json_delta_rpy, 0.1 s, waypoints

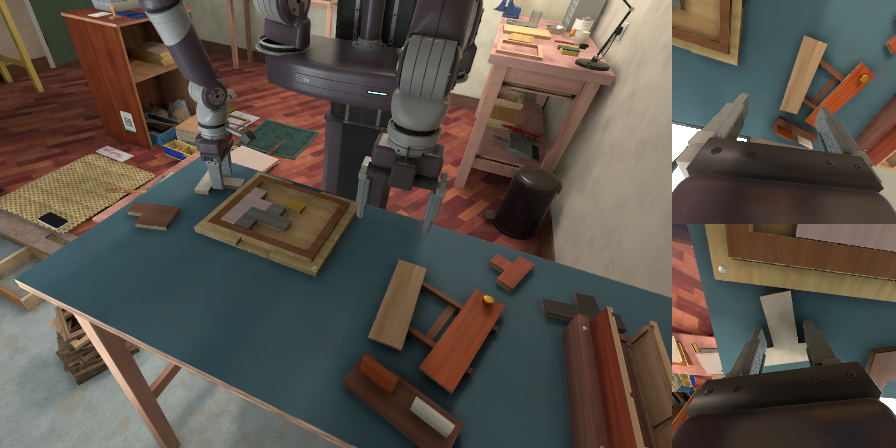R 255 -286 842, -1 1 -100, 98 19 -1, 53. L 479 171 1023, 0 0 -100, 0 100 0, 94. Base. Camera 941 182 1372, -75 -17 -64, -28 96 8

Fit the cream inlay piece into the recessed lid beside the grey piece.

{"right": {"position": {"x": -0.2, "y": 0.2, "z": -2.6}, "rotation": {"roll": -0.1, "pitch": -0.2, "yaw": -0.5}}, "left": {"position": {"x": 0.1, "y": 0.6, "z": -0.2}, "rotation": {"roll": -0.1, "pitch": -0.1, "yaw": 0.0}}, "base": {"forward": -0.3, "left": -0.1, "turn_left": 0.0}}
